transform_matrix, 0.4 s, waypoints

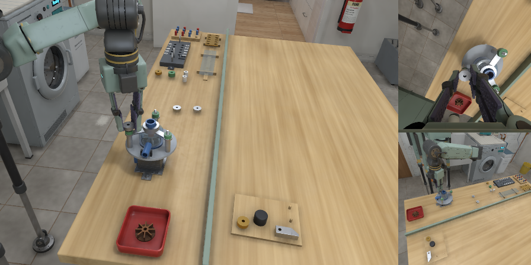R 581 -252 989, 0 0 -100, 97 25 0, 23. Camera 617 -852 1413, 17 78 -60, 98 -16 6
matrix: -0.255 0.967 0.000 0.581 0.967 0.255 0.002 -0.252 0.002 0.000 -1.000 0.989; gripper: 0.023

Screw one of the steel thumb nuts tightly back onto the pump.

matrix: -0.236 0.972 0.000 0.581 0.972 0.236 0.002 -0.252 0.002 0.000 -1.000 0.989; gripper: 0.033
